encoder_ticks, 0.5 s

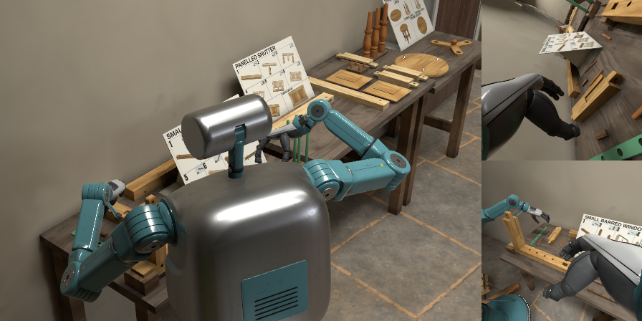R joints 27 73 3 123 112 -78 21, 373 -259 310, -33 47 -82, 87 49 -7, 74, tips 15 2 124, 22 91 125, 4 91 126. L joints 35 31 -21 106 41 -58 -28, 596 198 154, 49 5 -87, -59 76 -28, 72, tips 15 -3 124, 21 -91 126, 4 -90 125. Torso joints 272. Base. Camera -1162 591 1387, 77 -37 -52, -44 -90 0
2351,2873,2084,3445,3317,1164,2291,74,15,2,124,22,91,125,4,91,126,2446,2405,1807,3257,2517,1386,1733,72,15,-3,124,21,-91,126,4,-90,125,272,0,0,2048

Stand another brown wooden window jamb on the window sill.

2137,2764,2517,3382,3274,992,2177,74,15,2,124,22,91,125,4,91,126,2535,2297,1700,3031,2496,1506,1598,73,15,-3,124,21,-91,126,4,-90,125,272,0,0,2048
